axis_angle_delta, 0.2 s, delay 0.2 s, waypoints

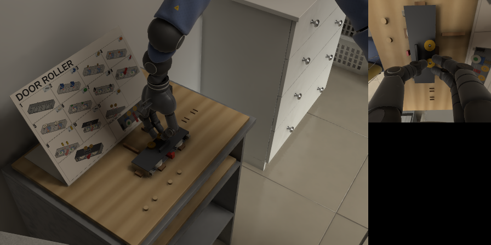R 431 -735 75, 0 0 -100, 20 -98 0, 8, tips 0 -16 176, 15 14 178, -15 15 178. Base. Camera 956 56 1023, -44 -57 -69, -79 61 0

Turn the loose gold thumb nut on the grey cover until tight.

position: -0.1 0.0 -0.3; rotation: 0.01 0.00 -1.00 30.1; gripper: 0.0; thumb: 0.0 0.4 -0.1; index: 0.0 -0.5 -0.1; middle: 0.0 -0.5 -0.1
base: 0.0 0.0 0.0
